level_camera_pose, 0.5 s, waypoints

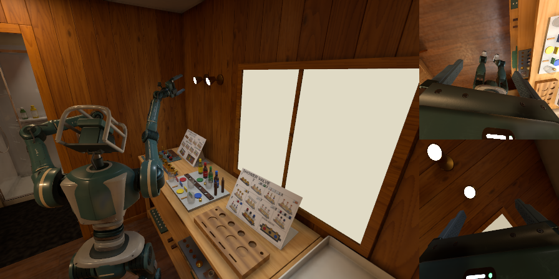R -200 82 1412, 72 -38 58, -3 -85 -52, 110. L -669 459 1101, 0 100 0, 99 0 16, 110. Base. Camera 893, 0 34 94, 100 0 0
R450521603572462558497415448110 L333615525500600500599500516110 B500500500

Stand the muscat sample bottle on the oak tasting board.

R471542602583499555538429441110
